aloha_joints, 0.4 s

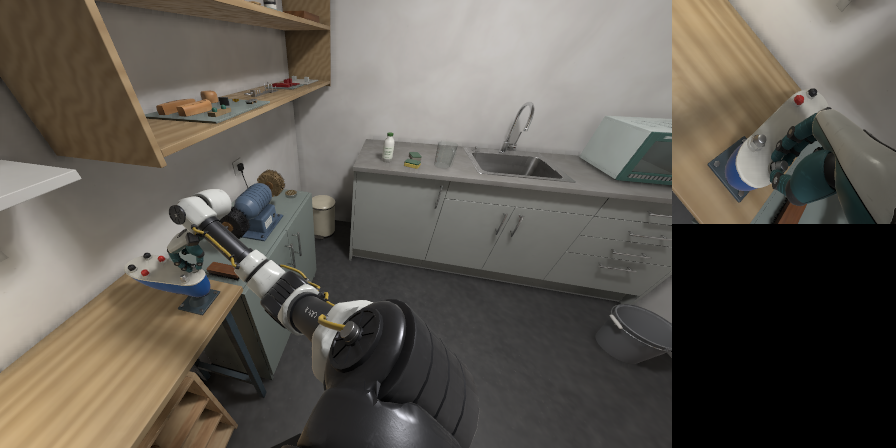R joints 42 26 78 43 -89 -29, 594 -367 1024, 0 0 -100, 88 48 0, 9, tips 15 34 123, 23 56 125, 6 60 126, -10 40 63, -21 39 57. Torso joints 417. Base. Camera 29 -85 1535, 31 -74 -60, -92 -39 1
[0.735, 0.458, 1.361, 0.743, -1.553, -0.513, 0.09, 0.015, 0.034, 0.123, 0.023, 0.056, 0.125, 0.006, 0.060, 0.126, -0.010, 0.040, 0.063, -0.021, 0.039, 0.057, 0.417, 0.000, 0.000, 0.000]

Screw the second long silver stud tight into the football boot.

[0.647, 0.260, 1.492, 0.038, -1.513, 0.287, 0.00, 0.017, 0.052, 0.117, 0.022, 0.047, 0.121, 0.005, 0.047, 0.121, -0.010, 0.040, 0.059, -0.020, 0.040, 0.054, 0.417, 0.000, 0.000, 0.000]
